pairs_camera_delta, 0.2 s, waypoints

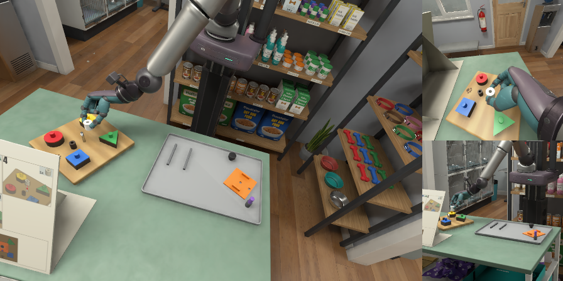R -384 -58 666, -49 86 12, -83 -50 22, 8, tips 15 32 124, 16 64 125, 6 45 63, -10 43 56, -22 42 51. Base. Camera 633, 21 -66 -72

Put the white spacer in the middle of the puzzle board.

position x=-29 y=+4 z=+0 rotation rx=-0.2 ry=+1.4 rz=+1.4 grip=-8 thumb thumb_x=+1 thumb_y=+9 thumb_z=-2 index index_x=+1 index_y=-10 index_z=-3 middle middle_x=+0 middle_y=+0 middle_z=+0 ring ring_x=+0 ring_y=+0 ring_z=+0 little little_x=+0 little_y=+0 little_z=+0 | base forward=+0 left=+0 turn_left=+0.0
